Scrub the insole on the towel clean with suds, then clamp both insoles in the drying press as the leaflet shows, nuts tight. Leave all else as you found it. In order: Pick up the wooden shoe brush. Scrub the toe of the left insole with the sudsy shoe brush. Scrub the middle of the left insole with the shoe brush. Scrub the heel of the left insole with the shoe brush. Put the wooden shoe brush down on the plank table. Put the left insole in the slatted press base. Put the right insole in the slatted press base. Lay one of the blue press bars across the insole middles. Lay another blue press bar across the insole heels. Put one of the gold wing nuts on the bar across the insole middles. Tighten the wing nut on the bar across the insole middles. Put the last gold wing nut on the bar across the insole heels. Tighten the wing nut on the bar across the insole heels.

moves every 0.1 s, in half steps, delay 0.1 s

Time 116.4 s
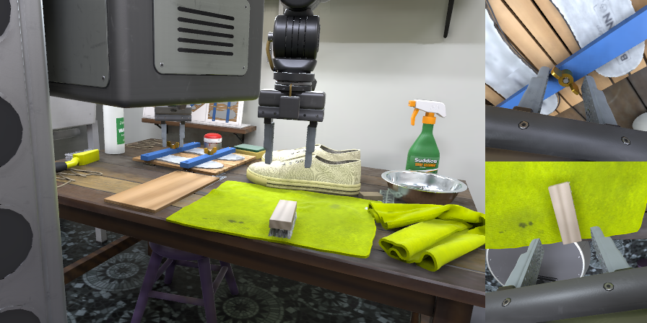C514 R521539416500600500597500476060e570438399 L446561548499600500403499477042e409472505

L502500500500500500473
hold
hold
hold
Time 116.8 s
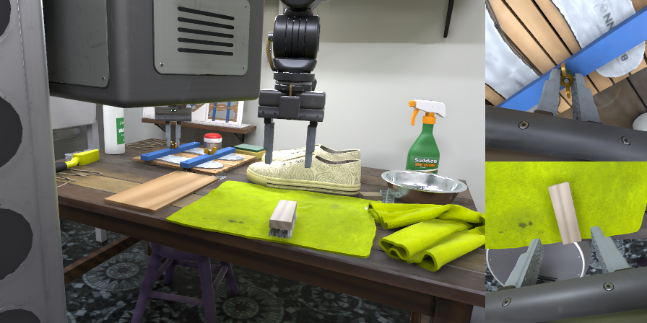C514 R521539416500600500597500476060e570438399 L446561548500600500403500476016e409472505

hold
hold
hold
hold
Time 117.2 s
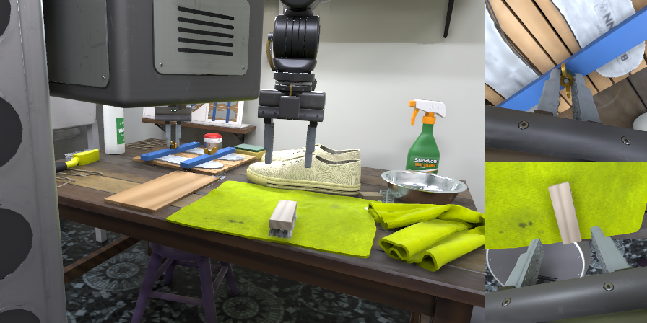C514 R521539416500600500597500476060e570438399 L446561548500600500403500476016e409472505

hold
hold
hold
hold
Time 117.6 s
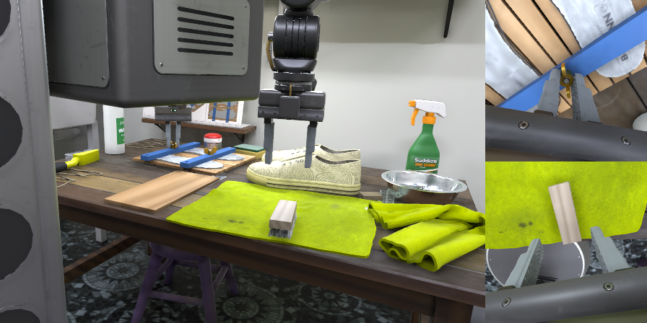C514 R521539416500600500597500476060e570438399 L446561548500600500403500476016e409472505

L502500500500544500500
L502500500500586500500
L502500500500610500500e504480502
L502500500500610500500
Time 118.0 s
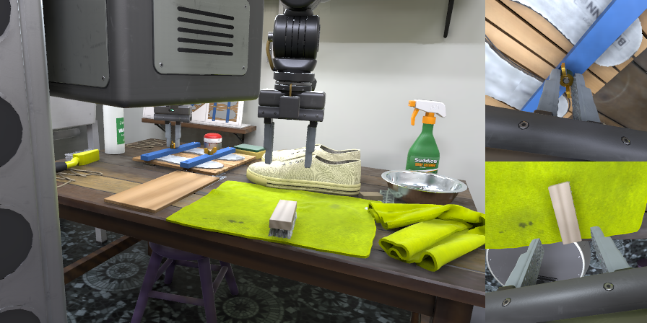C514 R521539416500600500597500476060e570438399 L446561548500600500401500513016e409471505

L502500498498612500500
L502500498498610500500
L502498498498612500500
L502498498500612500500e506476504
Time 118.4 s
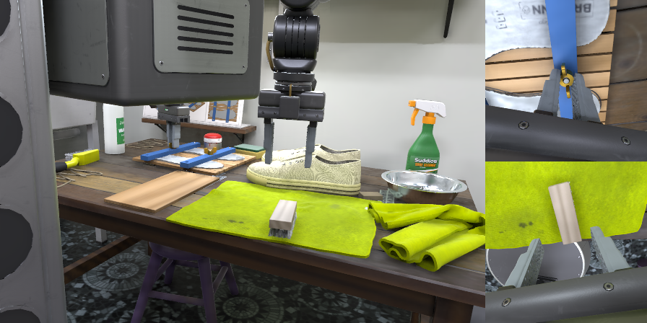C514 R521539416500600500597500476060e570438399 L446561548500600500437500578016e410468506

L502498498500612500500
L502498498500612500500
L502498498498612500500
L502498498498614500500
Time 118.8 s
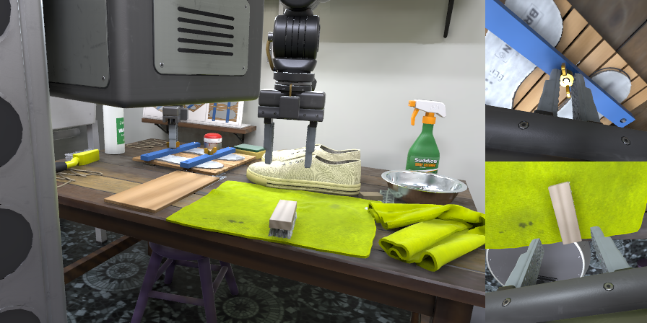C514 R521539416500600500597500476060e570438399 L446561548500600500509500600016e410464506

L502498498498614500500e504492500
L500498498500614500500
L500498498500612500500e498500500
L500498498498612500500e500504500
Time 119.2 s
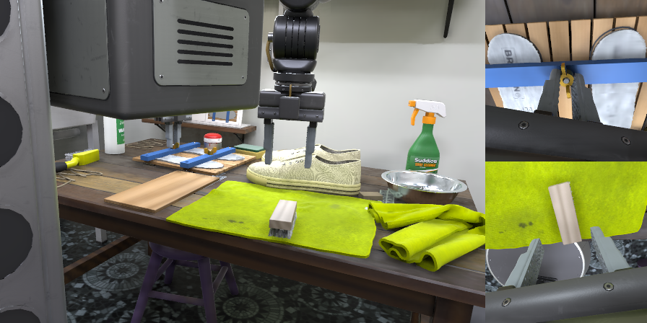C514 R521539416500600501597500476060e570439399 L446561548499600500576500565016e411462506

L500498498498612500500
L502500498500612500500e498506502
L502502498500612500500
L502506498498612500500e502508500
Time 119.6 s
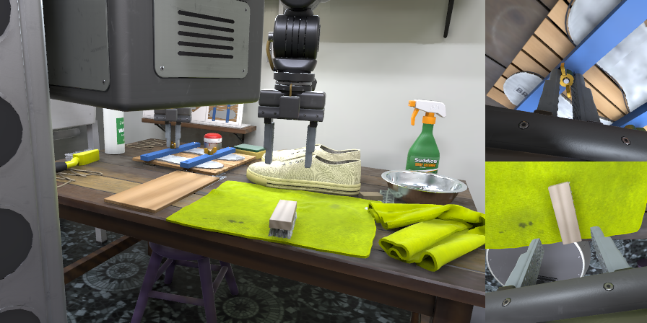C514 R521539416500600500597500476060e570438399 L446561547499600500600501495016e411462506

Re496496502 L502508498498614500500
L500512498498614500500e502508500
L500514498498616500500e500512498
L500518498498614500500e500516498
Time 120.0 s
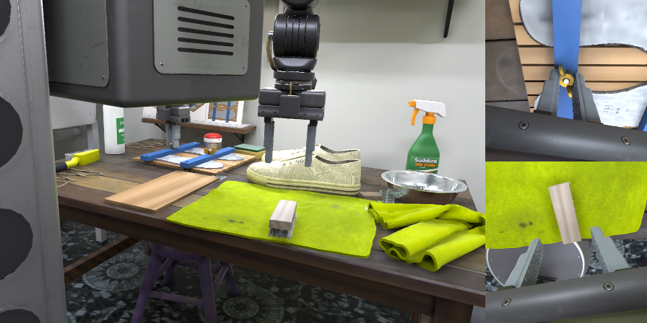C514 R521539416500600501597500476060e570437399 L446561548499600500569501428016e411461506

L500520498498606500500e502512500
L500522498498594500500e504512500
L500522498498582500500e502514500
L500522498498572500500e502510498
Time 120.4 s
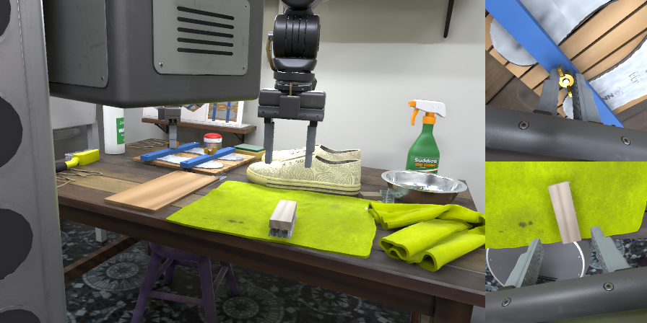C514 R521539416500600501597500476060e570437399 L446561548500600500517500401017e411463506

L500522498498562500500
L498522498500560500500
L498520498500558502500e504510500
L498520498500558502500
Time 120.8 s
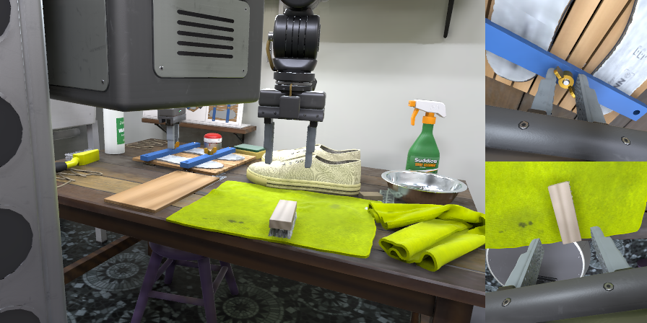C514 R521539416500600501597500476060e570437399 L446562548500600500476500403026e411462506

L498518498500550502500
L498518498500542500500
L498518498500532500500
hold
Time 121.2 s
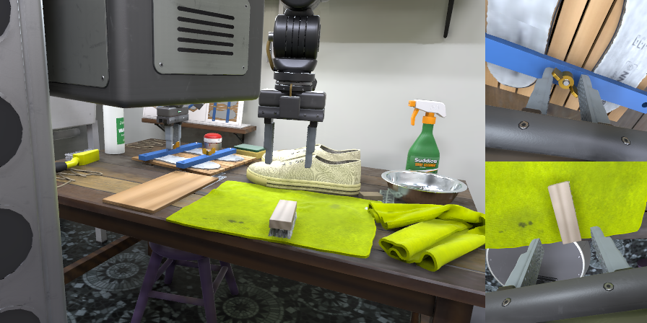C514 R521539416500600501597500476060e570437399 L446562548500600500460500409031e411463506

hold
hold
hold
hold
